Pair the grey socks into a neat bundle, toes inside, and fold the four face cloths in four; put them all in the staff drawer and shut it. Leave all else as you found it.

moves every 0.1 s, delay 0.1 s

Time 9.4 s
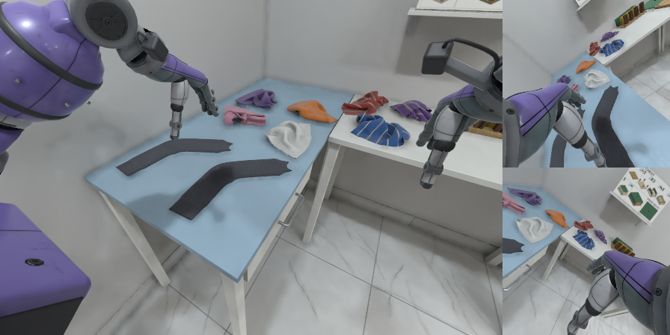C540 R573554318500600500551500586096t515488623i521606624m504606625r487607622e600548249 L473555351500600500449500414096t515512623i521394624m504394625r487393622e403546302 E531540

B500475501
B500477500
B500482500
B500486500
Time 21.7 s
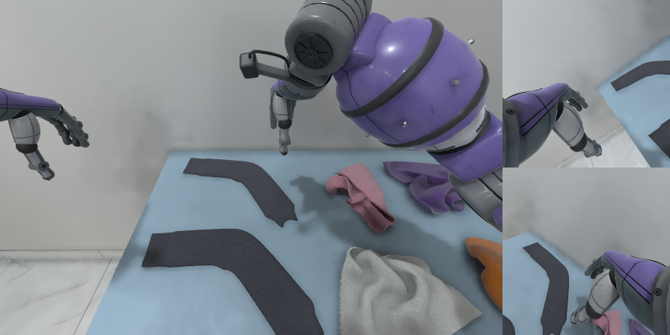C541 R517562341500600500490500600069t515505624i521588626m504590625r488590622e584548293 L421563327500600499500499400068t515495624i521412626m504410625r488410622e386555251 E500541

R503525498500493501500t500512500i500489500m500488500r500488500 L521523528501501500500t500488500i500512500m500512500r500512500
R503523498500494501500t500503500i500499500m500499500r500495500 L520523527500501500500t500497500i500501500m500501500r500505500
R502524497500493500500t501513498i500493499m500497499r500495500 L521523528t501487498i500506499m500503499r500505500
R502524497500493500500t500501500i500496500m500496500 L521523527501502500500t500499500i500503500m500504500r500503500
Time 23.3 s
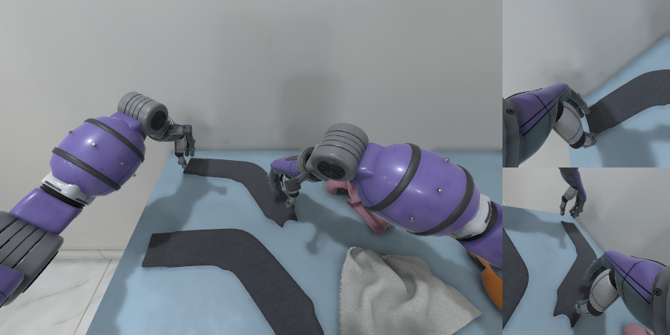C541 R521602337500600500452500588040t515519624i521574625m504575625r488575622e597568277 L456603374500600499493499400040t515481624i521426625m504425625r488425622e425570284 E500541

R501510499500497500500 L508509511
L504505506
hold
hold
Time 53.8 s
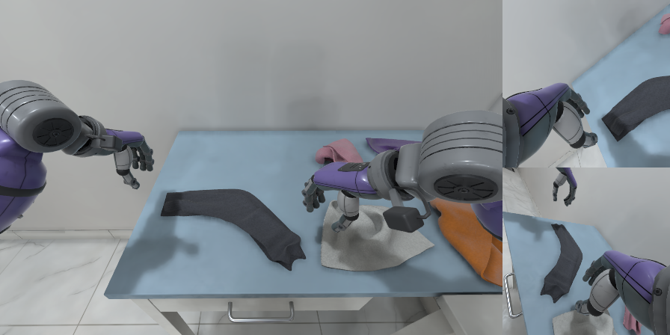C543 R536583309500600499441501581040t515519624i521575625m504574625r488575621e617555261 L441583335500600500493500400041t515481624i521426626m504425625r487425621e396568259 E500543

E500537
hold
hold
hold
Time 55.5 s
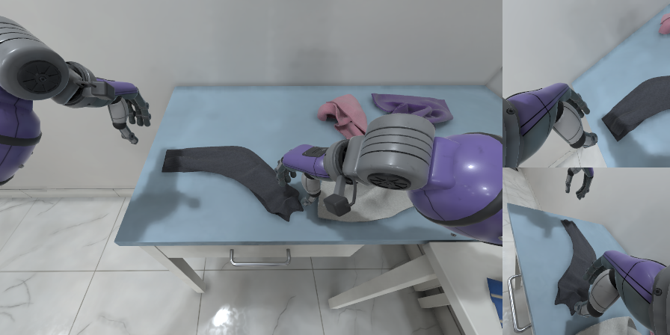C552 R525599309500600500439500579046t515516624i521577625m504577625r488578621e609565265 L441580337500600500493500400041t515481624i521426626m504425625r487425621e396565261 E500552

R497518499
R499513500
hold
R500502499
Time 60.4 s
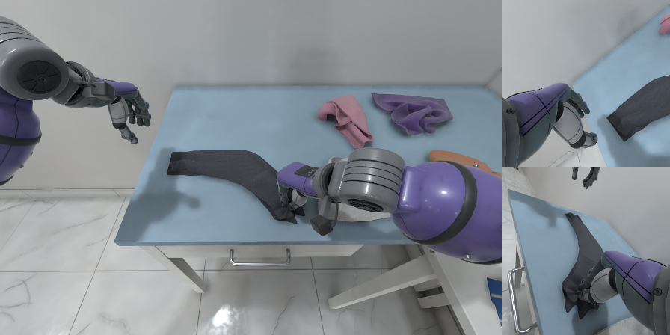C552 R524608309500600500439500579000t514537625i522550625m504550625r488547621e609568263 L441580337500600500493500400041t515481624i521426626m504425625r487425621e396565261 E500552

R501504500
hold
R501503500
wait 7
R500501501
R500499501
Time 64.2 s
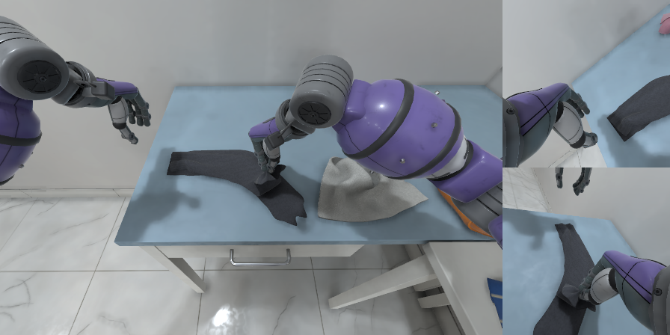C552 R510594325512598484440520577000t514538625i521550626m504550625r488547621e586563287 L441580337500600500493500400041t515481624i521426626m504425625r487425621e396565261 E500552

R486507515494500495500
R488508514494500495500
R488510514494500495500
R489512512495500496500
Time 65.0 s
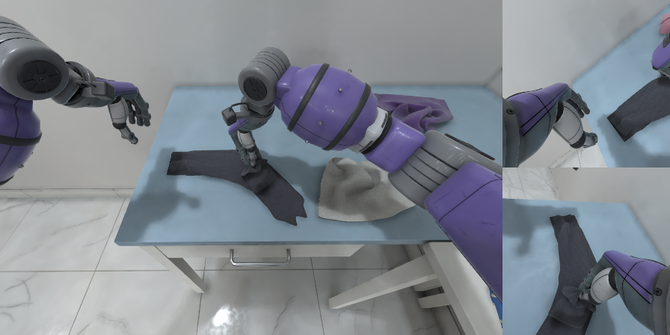C552 R501603334524592468444540572000t514538625i521550626m504550625r488547621e567561295 L441580337500600500493500400041t515481624i521426626m504425625r487425621e396565261 E500552

R497508504498500498500
R498504502
hold
hold
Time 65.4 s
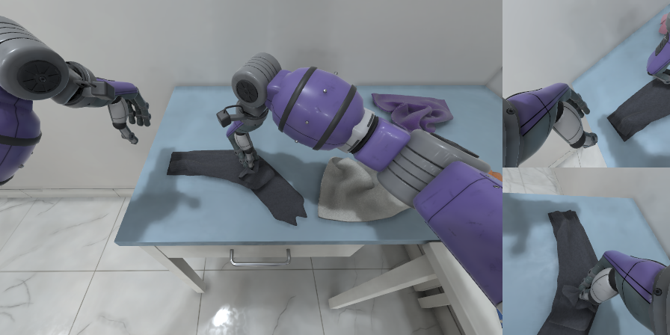C552 R500605335526591467444542572000t514538625i521550626m504550625r488547621e564561295 L441580337500600500493500400041t515481624i521426626m504425625r487425621e396565261 E500552

Rt505535483
Rt504528487i498485493m500496497r499504501
Rt502507496i500505500m500509500r499514502
Rt500485500i499518501m500517500r499524501
Rt500478501i497523500m500521501r500526501
Rt500477501i498519499m500517500r501515499
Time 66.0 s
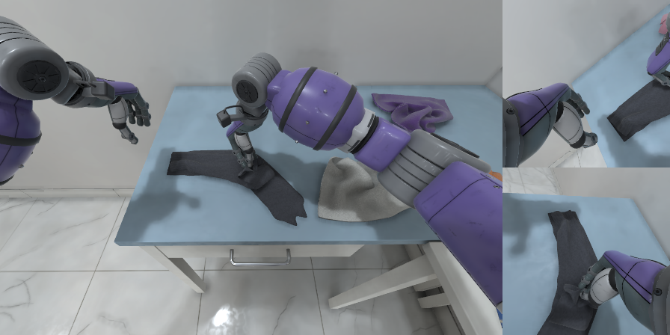C552 R500605335526591467444542572012t515534624i522561626m504562625r486565623e564562295 L441580337500600500493500400041t515481624i521426626m504425625r487425621e396565261 E500552

Rt500490500i499510499m500509500
Ri500503500
Rt500501500r500500499
hold
hold
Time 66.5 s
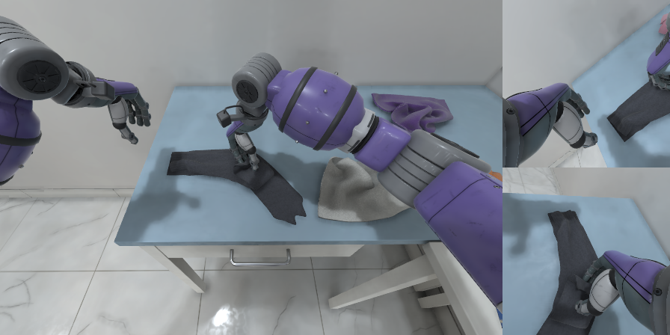C552 R500605335526591467444542572040t515519625i521574626m504574625r487575621e565562295 L441580337500600500493500400041t515481624i521426626m504425625r487425621e396565261 E500552

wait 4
R500495501501500501500
R500489502502500502500e505493502
R500483502503500503500
R500479501504500503500
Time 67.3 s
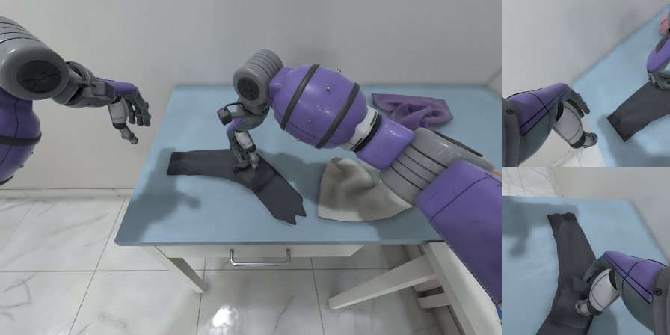C552 R500602336524592469444540573040t515519625i521574626m504574625r487575621e566559296 L441580337500600500493500400041t515481624i521426626m504425625r487425621e396565261 E500552

R502479498505500504500
R505482494506500505500
R512487486506500505500
R518489480506500505500
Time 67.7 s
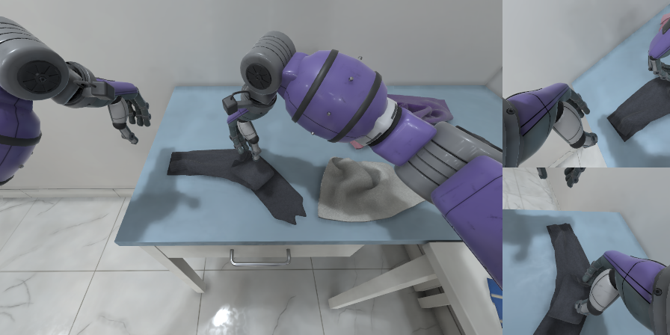C552 R502594334518596477441530575040t515519625i521574626m504575625r487575621e574559294 L441580337500600500492500400041t515481624i521426626m504425625r487425621e396565261 E500552

R522491475506500505500
R524493472506500505500
R523496473506500505500
R521499475506500505500
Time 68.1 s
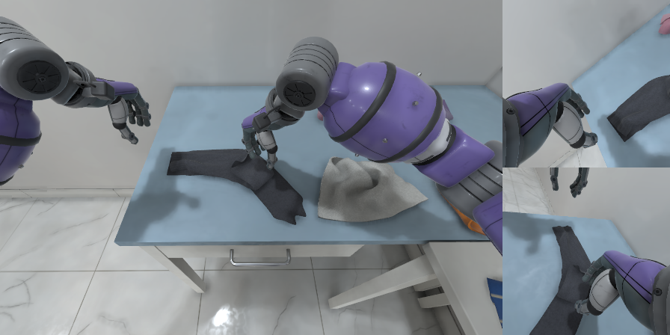C552 R511590324511599486440517578040t515519625i521574626m504575625r487575621e590562285 L441580337500600500492500400041t515481624i521426626m504425625r487425621e396565261 E500552

R520504476505500505500
R518509478505500504500
R515513481505500504500
R512514484504500503500
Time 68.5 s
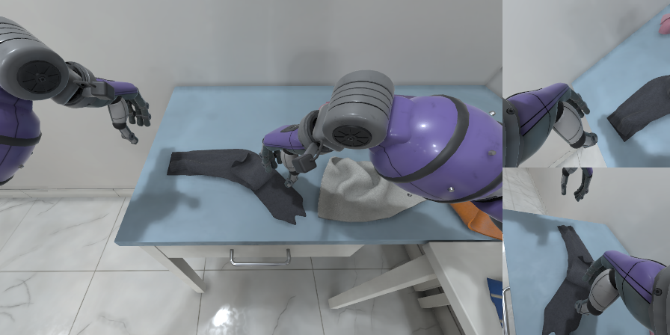C552 R519593314503600496439505579040t515519625i521574626m504575625r487575621e603565273 L441580337500600500492500400041t515481624i521426626m504425625r487425621e396565261 E500552

R509512488503500502500
R506509491502500502500
R503505495
hold
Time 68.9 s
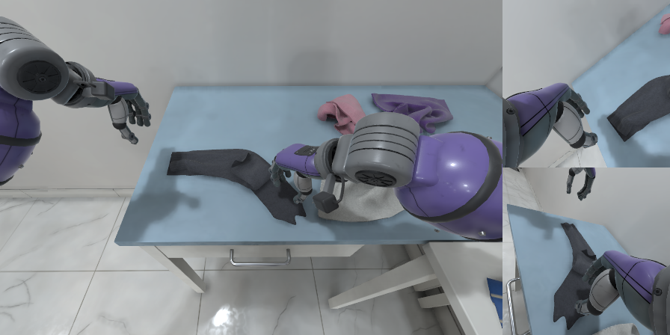C552 R523597310500600500439500579040t515519625i521574626m504575625r487575621e608566266 L441580337500600500493500400041t515481624i521426626m504425625r487425621e396565261 E500552

hold
R500508500t500503500i500496500m500497500r500498500
R501515499t500504499i500497499m500499500r500496500
R501518497t501511498i500493498m500497499e502503494
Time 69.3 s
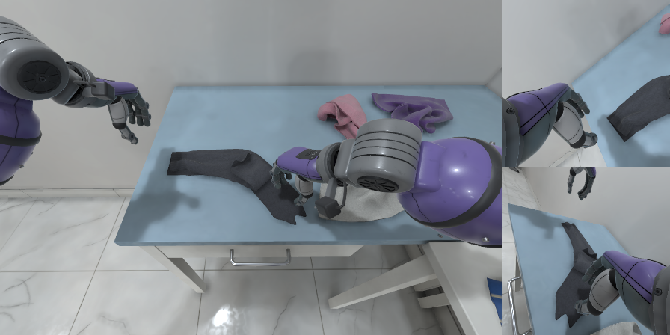C552 R523600309500600500439500579037t515521625i521572626m504573625r487574621e608567265 L441580337500600500493500400041t515481624i521426626m504425625r487425621e396565261 E500552

R501517497t500501500i500498500m500499500
R501511499t500506499i500496500m500498500
Rt499497501i500502501
hold
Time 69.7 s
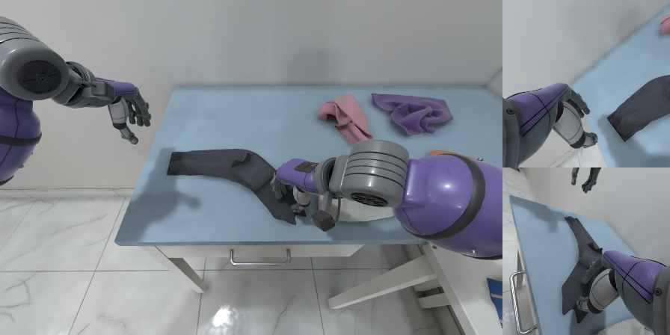C552 R523605309500600500439500579028t515527623i521568625m504571625r487571621e608568264 L441580337500600500493500400041t515481624i521426626m504425625r487425621e396565261 E500552

hold
R500501500
R500503500
R500505500
R500506500
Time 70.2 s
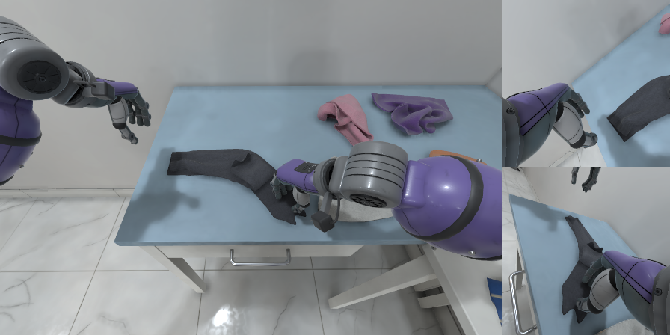C552 R523606309500600500439500579032t515524624i521570625m504571625r487571621e608568263 L441580337500600500493500400041t515481624i521426626m504425625r487425621e396565261 E500552

R500506500
R500506500
R500506500
R500506500
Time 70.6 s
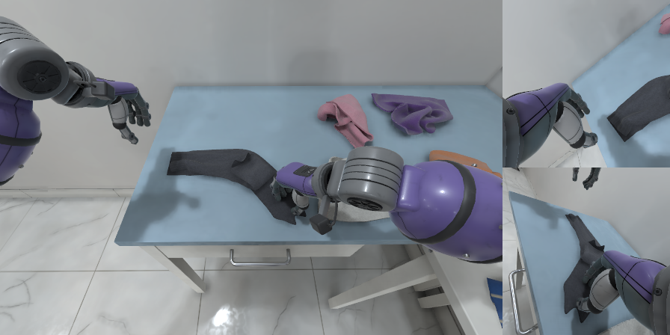C552 R523609309500600500439500579031t515524624i521570625m504571625r487571621e608569262 L441580337500600500493500400041t515481624i521426626m504425625r487425621e396565261 E500552

R500500500
Rm500500501
hold
hold
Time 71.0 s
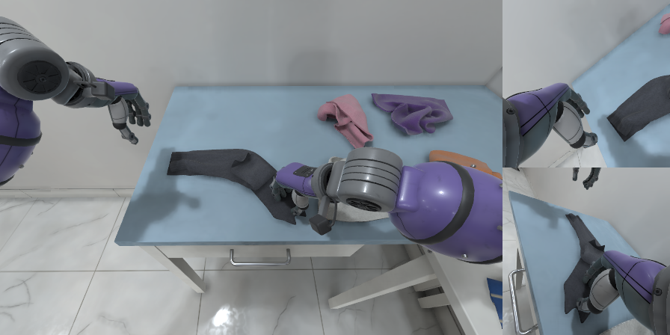C552 R523609309500600500439500579032t515524624i521570625m504570625r487571621e608569263 L441580337500600500493500400041t515481624i521426626m504425625r487425621e396565261 E500552

Ri500501500
hold
Rt500502500i500498500m500497500r500498500
R500501499t500505500i500495500m500494500r500495500
R500502499
Rt500505500i500495500m500494500r500495500
R500503500t500504500i500495500m500495500r500495500
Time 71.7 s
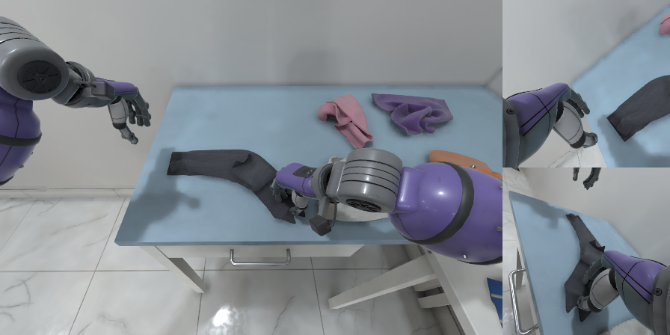C552 R523609309500600500439500579023t515528624i521566625m504565625r487566621e608569262 L441580337500600500493500400041t515481624i521426626m504425625r487425621e396565261 E500552

Rt500504500i500495500m500495500
Rt500504500i500495500m500495500r500495500
Rt500504500i500495500m500495500r500495500
Rt500505500i500495500m500495500r500495500
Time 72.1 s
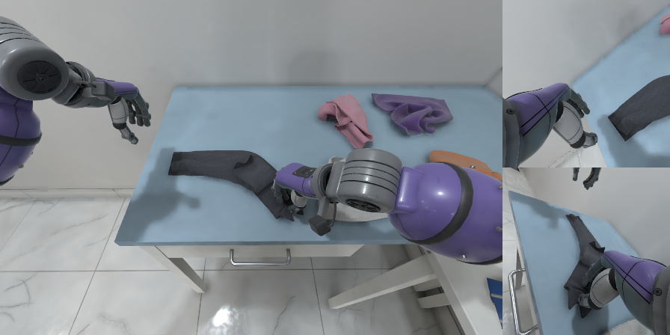C552 R523609309500600500439499579012t515532624i521559625m504559625r487561621e608569263 L441580337500600500493500400041t515481624i521426626m504425625r487425621e396565261 E500552

Rt500505500i500495500m500495500r500495500
Rt500505500i500495500m500495500r500495500
Rt500505500i500495500m500495500r500495500
Rt500506500i500495500m500495500r500495500
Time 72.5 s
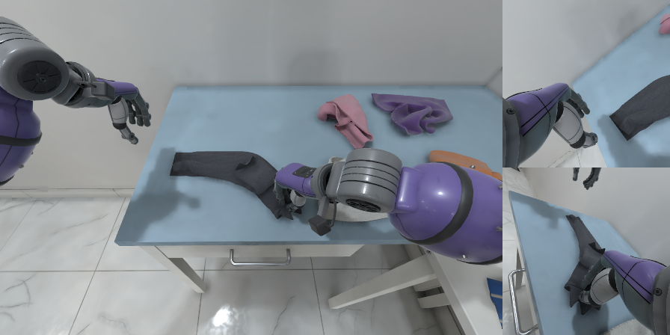C552 R523609309500600500439500579002t515537625i521553625m504553625r487554622e608569263 L441580337500600500493500400041t515481624i521426626m504425625r487425621e396565261 E500552

Rt500507500i500495499m500494500r500495500
Rt501508498m500497499r500495500
Rt502522492i499488496m501494497
Rt504533485i498481492m501490495
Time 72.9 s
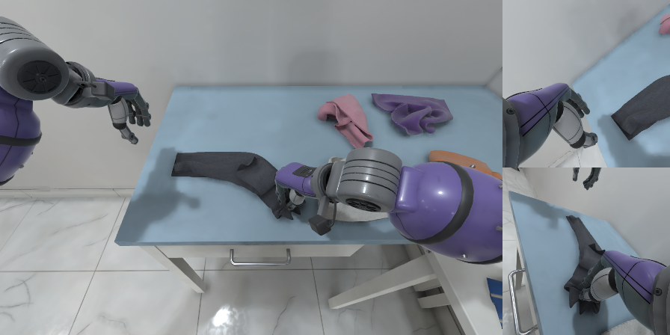C552 R523609309500600500439500579000t515538626i521552626m504550626r487548622e608569263 L441580337500600500493500400041t515481624i521426626m504425625r487425621e396565261 E500552

Rt504537482i497479490m501488494
Rt504536482
R501502500
Rt504536482
R501503500i496480490
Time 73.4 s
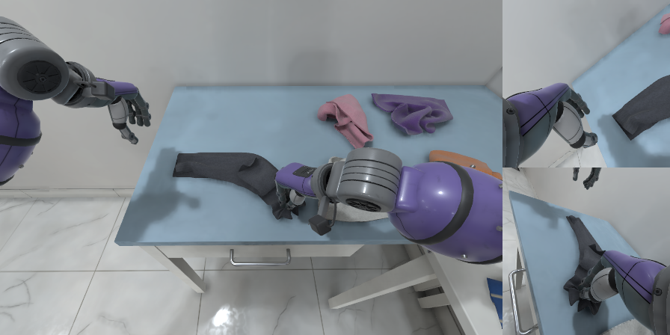C552 R523609309500600500439500579000t515540625i522550626m504549626r487547622e608569263 L441580337500600500493500400041t515481624i521426626m504425625r487425621e396565261 E500552

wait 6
R500500500499500499500
R500497501
R499492502499500499500
R497487503499500499500
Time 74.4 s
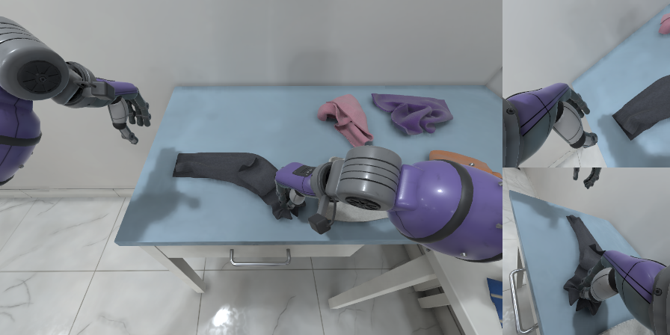C552 R523608309501600499439501579000t515541625i522550626m504549626r487547622e608568264 L441580337500600500493500400041t515481624i521426626m504425625r487425621e396565261 E500552

R496484504498500499500
R495484506497500498500
R494485508497500497500
R492485510496500497500
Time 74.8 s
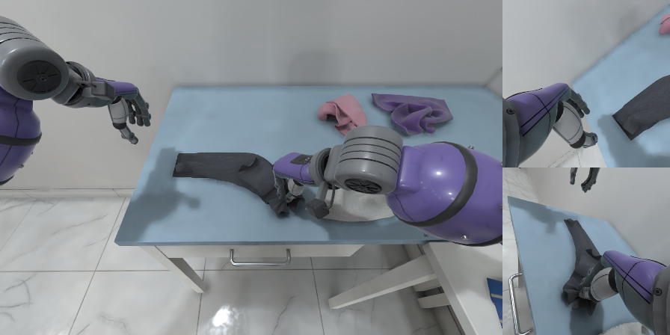C552 R521601311503600496439505579000t515541625i522550626m504549626r487547622e604567270 L441580337500600500493500400041t515481624i521426626m504425625r487425621e396565261 E500552

R491485513495500497500
R490486514495500496500
R490490515496500496500
R489494515496500496500
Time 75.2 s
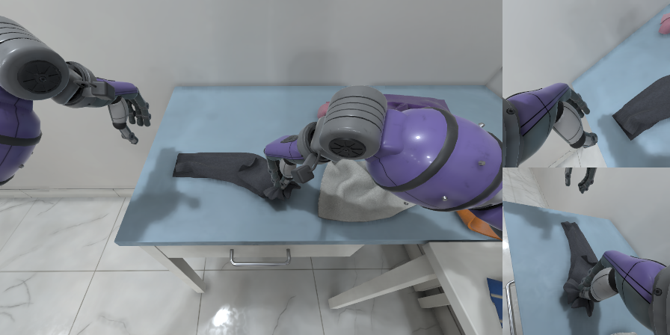C552 R517595316509599489439514578000t515541625i522551626m504549626r487547622e596565279 L441580337500600500493500400041t515481624i521426626m504425625r487425621e396565261 E500552

R489497515495500496500
R488499515494500496500
R488502517494500495500
R488503517494500495500
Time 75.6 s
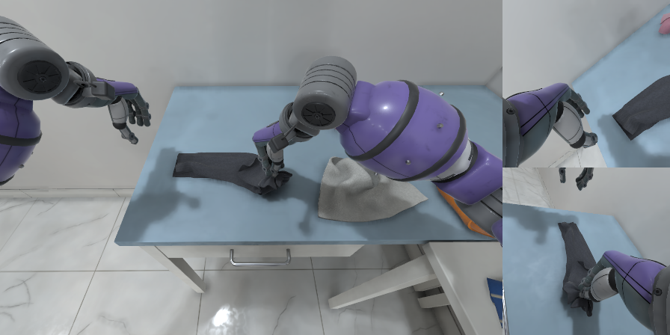C552 R513594322515597481440524577000t515541625i522551626m504549626r487547622e586563287 L441580337500600500493500400041t515481624i521426626m504425625r487425621e396565261 E500552

R488503516494500495500
R488504516494500496500
R489506515495500496500
R490507514495500495500
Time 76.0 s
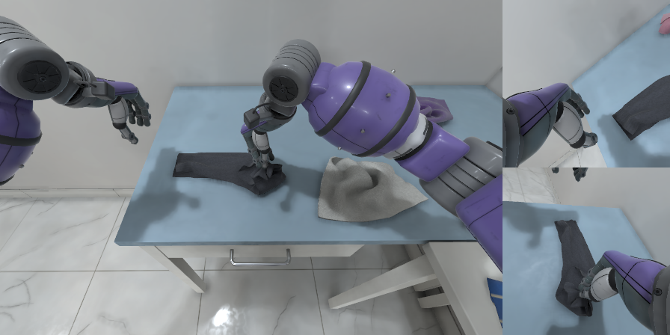C552 R508596329521593472443535574000t515541625i522551626m504549626r487547622e575561293 L441580337500600500493500400041t515481624i521426626m504425625r487425621e396565261 E500552

R491509512495500495500
R491512511495500496500
R493514510495500496500
R494513508496500496500
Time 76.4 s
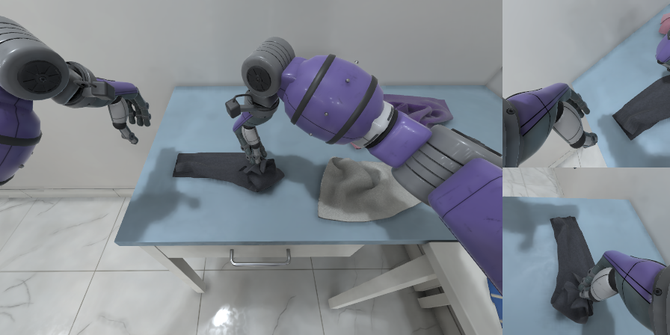C552 R504600334528589464445545570000t515541625i522551626m504549626r487547622e566559296 L441580337500600500493500400041t515481624i521426626m504425625r487425621e396565261 E500552

R496510506497500497500
R497507504
R499504502499500500500
hold
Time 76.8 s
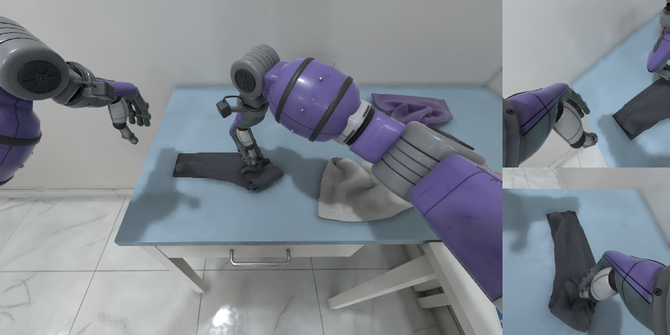C552 R503604336531586460447550568000t515541625i522550626m504549626r487547622e561559297 L441580337500600500493500400041t515481624i521426626m504425625r487425621e396565261 E500552

hold
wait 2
Rt503524489i497488494m500496496r500505501
Rt501503497i499504499m500509500r500510500
Rt500487500i500514500m500513500r499518500
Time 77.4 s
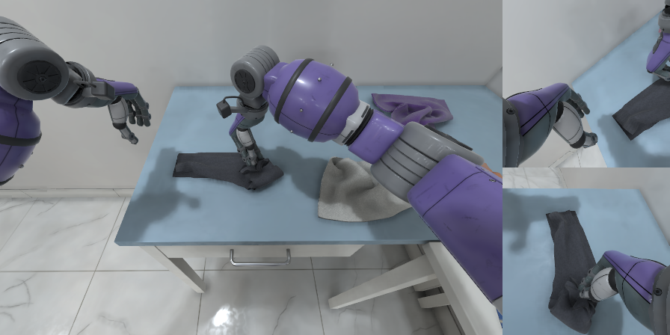C552 R503604336531586460447551568000t514542625i520552626m503551625r487550622e561559297 L441580337500600500493500400041t515481624i521426626m504425625r487425621e396565261 E500552

Rt501484500i501515500m501512499r500514500
Rt501484501i500513500m500511500r500510500
Rt500493500i500505500m500506500
Rt500499500
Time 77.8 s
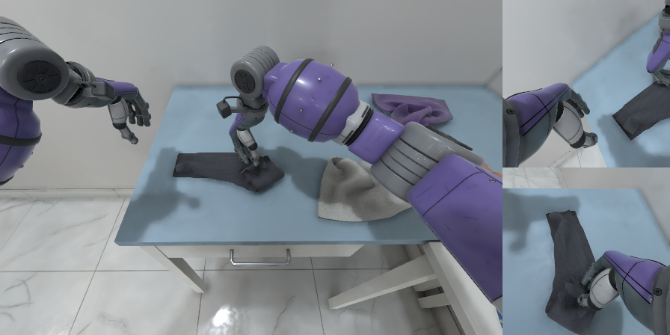C552 R503604336531586460447551568025t515527624i521568626m504565625r487566622e562559297 L441580337500600500493500400041t515481624i521426626m504425625r487425621e396565261 E500552

Ri500499500
Ri500499500
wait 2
R499495501501500500500
R498489502502500501500
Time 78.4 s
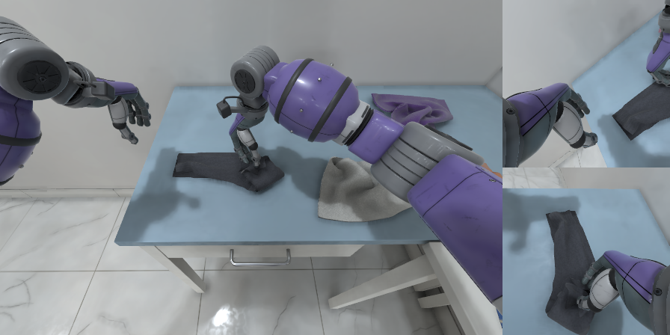C552 R502603336531586460447550568025t515527624i521567626m504567625r487567622e561559297 L441580337500600500493500400041t515481624i521426626m504425625r487425621e396565261 E500552

R498484503504500503500
R499480502505500504500e510491502
R502478499507500505500e516493500
R506478495508499506500
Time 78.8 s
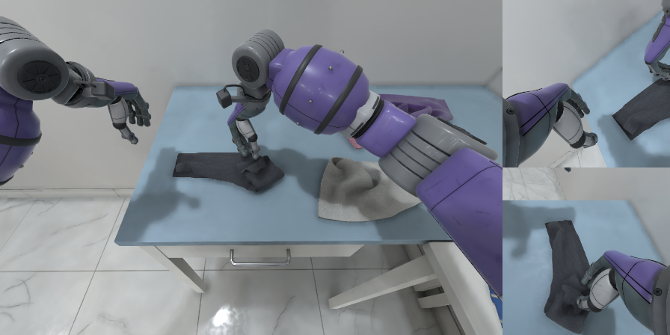C552 R502595337526591468444541572025t515527624i521567626m504567625r487567622e566556297 L441580337500600500493500400041t515481624i521426626m504425625r487425621e396565261 E500552

R513480489508498507500
R519481484509498508500
R524485480510498508500
R526490479509497508500
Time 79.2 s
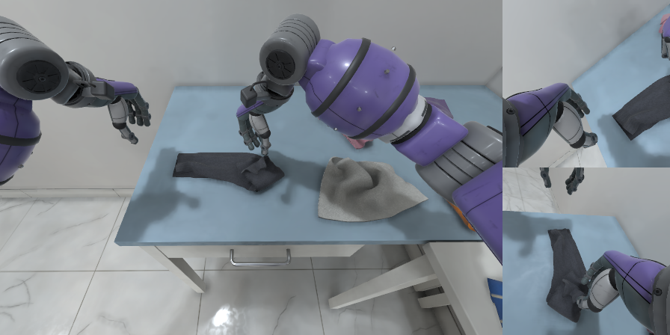C552 R509587331516597482438524575025t515527624i521567626m504567625r487567622e581558292 L441580337500600500492500400041t515481624i521426626m504425625r487425621e396565261 E500552

R526495480508497508500
R524499482508498507500
R522501484507498507500
R519502485506498506500
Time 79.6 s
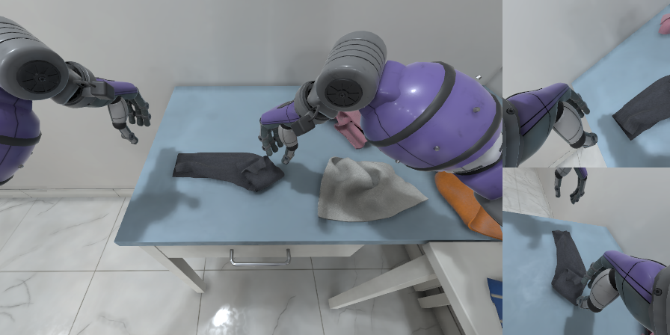C552 R519586324505600495434507574025t515527624i521567626m504567625r487567622e598561280 L441580337500600500492500400041t515481624i521426626m504425625r487425621e396565261 E500552

R515503488505499504500
R510503492503499503500
R505502496
hold
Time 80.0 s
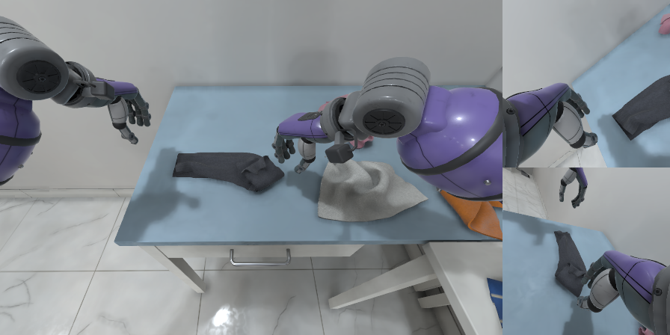C552 R524587320500600500432500574025t515527624i521567626m504567625r487567622e605562273 L441580337500600500492500400041t515481624i521426626m504425625r487425621e396565261 E500552

R500501500500500500500
R500500501
R500500501t500497500i500502500m500503500r500503500
R497501502500501500500t500492500i500508500m500508500r500509500
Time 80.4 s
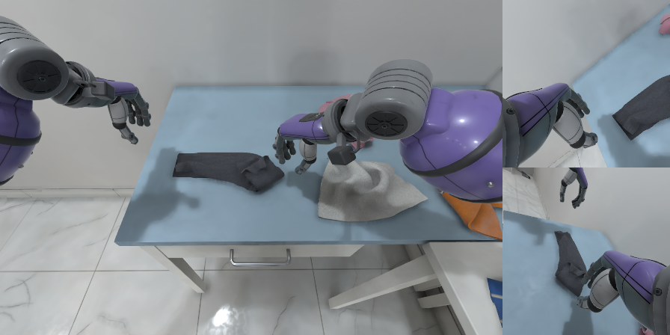C552 R524587321500600500432500574026t515526624i521567626m504567625r487567622e605562273 L441580337500600500493500400041t515481624i521426626m504425625r487425621e396565261 E500552

R493502503501502501500t500487500i500513500m500513500r500514500
R488503506502502501500t500487500i500513500m500512500
R484505507502503501500r500508500
R483508508502504502500
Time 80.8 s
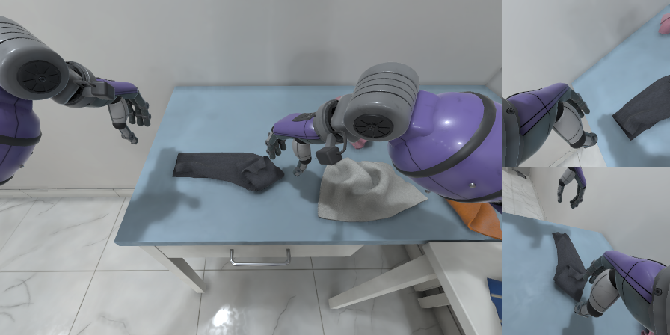C552 R519589323499600502435498576054t515513624i521582626m504581625r487581622e601564275 L441580337500600500493500400041t515481624i521426626m504425625r487425621e396565261 E500552

R484510508503505502500
R486512507503505502500
R489513506503505502500
R492516505502503502500
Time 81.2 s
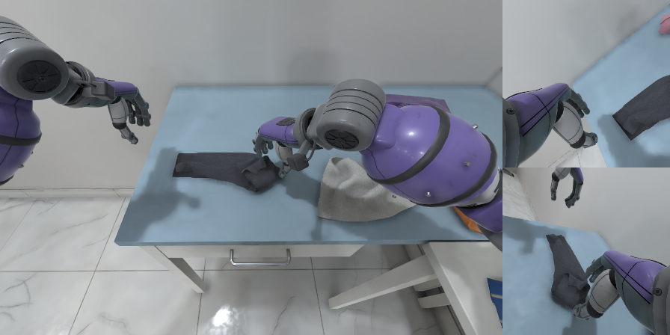C552 R513594326496600506441493580056t515511624i521582626m504582625r487583622e596569276 L441580337500600500493500400041t515481624i521426626m504425625r487425621e396565261 E500552

R494517503502501502500e498507496
R497517502
R498516502
R498514501501500501500
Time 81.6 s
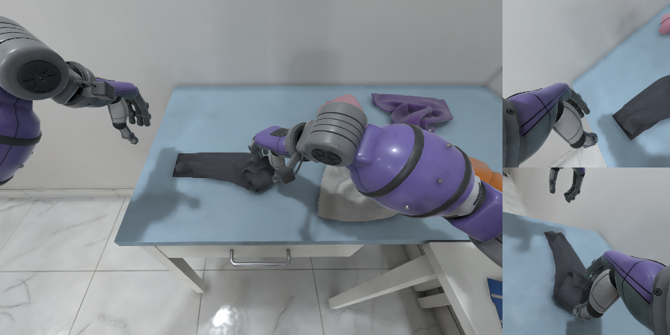C552 R511601327495600508442490581056t515511624i521582626m504582625r487583622e595572275 L441580337500600500493500400041t515481624i521426626m504425625r487425621e396565261 E500552

R500510500
R501505500
hold
hold
